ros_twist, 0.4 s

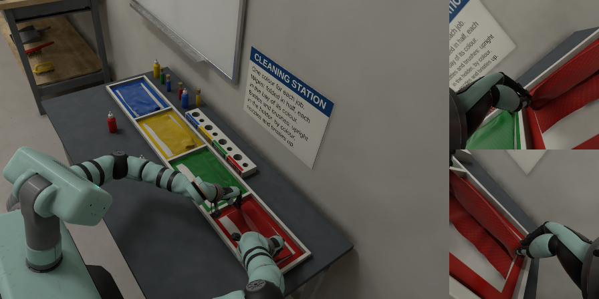R 648 -143 54, 15 3 -99, 99 -1 15, 0, tips 14 39 105, 18 44 106, 3 37 104. L 670 69 53, 28 -14 -95, -96 -3 -28, 0, tips 13 -40 103, 18 -44 106, 3 -37 103. Base. Camera 108 -506 1066, 47 56 -68, 80 -59 7

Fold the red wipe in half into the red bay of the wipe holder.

right_twist: {linear: {x: -0.022, y: -0.002, z: -0.045}, angular: {x: 0.00, y: -0.03, z: 0.00}}
right_gripper: {position: 0.000}
right_thumb: {thumb_x: 0.000, thumb_y: 0.000, thumb_z: 0.000}
right_index: {index_x: 0.000, index_y: 0.000, index_z: 0.000}
right_middle: {middle_x: 0.000, middle_y: 0.000, middle_z: 0.000}
left_twist: {linear: {x: -0.031, y: 0.002, z: -0.044}, angular: {x: -0.01, y: -0.08, z: 0.00}}
left_gripper: {position: 0.000}
left_thumb: {thumb_x: 0.000, thumb_y: 0.000, thumb_z: 0.000}
left_index: {index_x: 0.000, index_y: 0.000, index_z: 0.000}
left_middle: {middle_x: 0.000, middle_y: 0.000, middle_z: 0.000}
cmd_vel: {linear: {x: 0.000, y: 0.000}, angular: {z: 0.000}}
